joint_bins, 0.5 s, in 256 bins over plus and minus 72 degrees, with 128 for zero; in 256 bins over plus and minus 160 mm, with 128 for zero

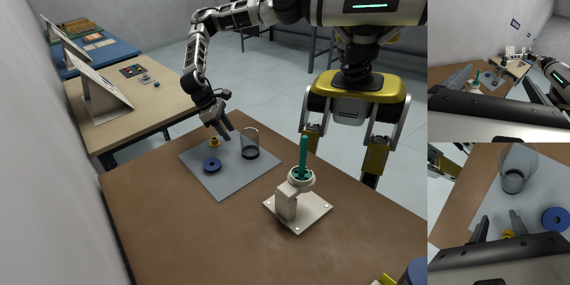R joints 45 82 -67 107 -75 68 -90, 326 -326 51, -12 42 -90, 96 27 0, 45. L joints 29 29 19 114 -65 93 -23, 380 196 385, 14 -99 -7, -98 -14 13, 110. Torso joints 422. Base. Camera 892 49 545, -62 -49 -61, -52 84 -15

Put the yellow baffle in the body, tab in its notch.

130 130 132 111 135 136 117 104 128 128 128 128 128 128 128 255 128 128 128 128
